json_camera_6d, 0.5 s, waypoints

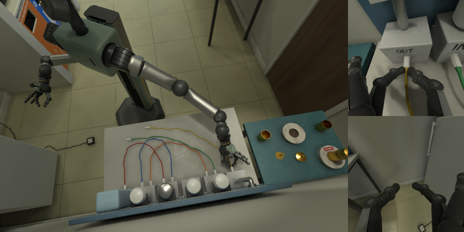R -908 -79 1192, -7 100 -4, -99 -7 9, 26, tips 0 -23 145, 23 102 129, 0 21 147, -23 103 129. L 344 293 1043, 31 91 29, -94 25 21, 3, tips 0 12 145, 23 -94 136, 0 -9 147, -23 -95 136. Base. Camera 1138, -5 -40 -92
{"right": {"position": [-0.908, -0.079, 1.192], "rotation": [-0.090, -0.048, -0.995, -0.993, -0.066, 0.093], "gripper": 0.026, "thumb": [0.000, -0.023, 0.145], "index": [0.023, 0.102, 0.129], "middle": [0.000, 0.021, 0.147], "ring": [-0.023, 0.103, 0.129]}, "left": {"position": [0.344, 0.293, 1.043], "rotation": [-0.122, 0.335, -0.934, -0.943, 0.254, 0.214], "gripper": 0.003, "thumb": [0.000, 0.012, 0.145], "index": [0.023, -0.094, 0.136], "middle": [0.000, -0.009, 0.147], "ring": [-0.023, -0.095, 0.136]}, "base": [0.000, 0.000, 0.000]}

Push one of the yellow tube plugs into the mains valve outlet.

{"right": {"position": [-0.908, -0.080, 1.192], "rotation": [-0.089, -0.048, -0.995, -0.993, -0.068, 0.092], "gripper": 0.027, "thumb": [0.000, -0.022, 0.145], "index": [0.023, 0.102, 0.129], "middle": [0.000, 0.021, 0.147], "ring": [-0.023, 0.103, 0.129]}, "left": {"position": [0.343, 0.287, 1.039], "rotation": [-0.117, 0.332, -0.936, -0.943, 0.260, 0.210], "gripper": 0.027, "thumb": [0.000, 0.023, 0.145], "index": [0.023, -0.102, 0.129], "middle": [0.000, -0.021, 0.146], "ring": [-0.023, -0.102, 0.129]}, "base": [0.000, 0.000, 0.002]}
